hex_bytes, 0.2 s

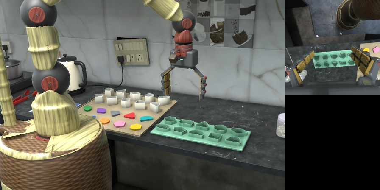R 134 459 1186, 0 100 0, -86 0 51, 129. Camera 709, -2 35 94, 100 5 0

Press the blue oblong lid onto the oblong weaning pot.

7CA97C8007FF805668536
